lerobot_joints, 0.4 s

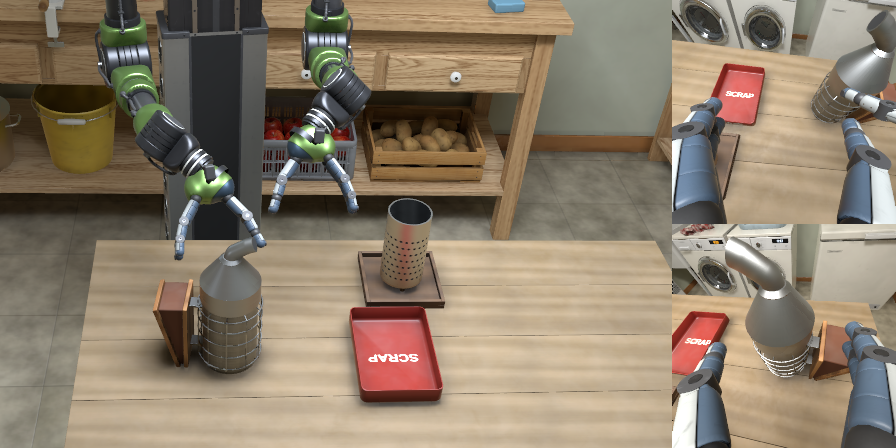R joints -6 -3 104 48 -53 59, 628 -107 1092, 85 3 -53, 4 -100 0, 126, tips 0 -75 146, 12 74 147, -12 74 147. L joints -8 -5 116 44 -68 70, 575 78 1121, 76 -11 -64, -14 -99 0, 126, tips 0 75 145, 12 -74 147, -12 -74 147. Torso joints 816. Base. Camera 1987 -339 2220, -75 25 -61, 26 96 8
{"right_j1.pos": -5.8, "right_j2.pos": -3.0, "right_j3.pos": 104.4, "right_j4.pos": 48.2, "right_j5.pos": -53.4, "right_j6.pos": 58.6, "right_grip.pos": 100, "right_thumb_x.pos": 0.0, "right_thumb_y.pos": -74.9, "right_thumb_z.pos": 145.6, "right_index_x.pos": 11.5, "right_index_y.pos": 73.7, "right_index_z.pos": 146.7, "right_middle_x.pos": -11.5, "right_middle_y.pos": 73.7, "right_middle_z.pos": 146.7, "left_j1.pos": -8.3, "left_j2.pos": -5.2, "left_j3.pos": 115.7, "left_j4.pos": 43.9, "left_j5.pos": -67.7, "left_j6.pos": 70.1, "left_grip.pos": 100, "left_thumb_x.pos": 0.0, "left_thumb_y.pos": 75.2, "left_thumb_z.pos": 145.4, "left_index_x.pos": 11.5, "left_index_y.pos": -74.1, "left_index_z.pos": 146.5, "left_middle_x.pos": -11.5, "left_middle_y.pos": -74.1, "left_middle_z.pos": 146.5, "t1.pos": 815.8, "forward.pos": 0.0, "left.pos": 0.0, "turn_left.pos": 0.0}

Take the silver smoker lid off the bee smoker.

{"right_j1.pos": -6.0, "right_j2.pos": -2.3, "right_j3.pos": 102.7, "right_j4.pos": 48.6, "right_j5.pos": -52.7, "right_j6.pos": 57.9, "right_grip.pos": 100, "right_thumb_x.pos": 0.0, "right_thumb_y.pos": -72.8, "right_thumb_z.pos": 145.6, "right_index_x.pos": 11.5, "right_index_y.pos": 71.6, "right_index_z.pos": 146.7, "right_middle_x.pos": -11.5, "right_middle_y.pos": 71.6, "right_middle_z.pos": 146.7, "left_j1.pos": -8.3, "left_j2.pos": -5.2, "left_j3.pos": 115.7, "left_j4.pos": 43.9, "left_j5.pos": -67.7, "left_j6.pos": 70.1, "left_grip.pos": 100, "left_thumb_x.pos": 0.0, "left_thumb_y.pos": 75.2, "left_thumb_z.pos": 145.4, "left_index_x.pos": 11.5, "left_index_y.pos": -74.1, "left_index_z.pos": 146.5, "left_middle_x.pos": -11.5, "left_middle_y.pos": -74.1, "left_middle_z.pos": 146.5, "t1.pos": 815.8, "forward.pos": 0.0, "left.pos": 0.0, "turn_left.pos": 0.0}
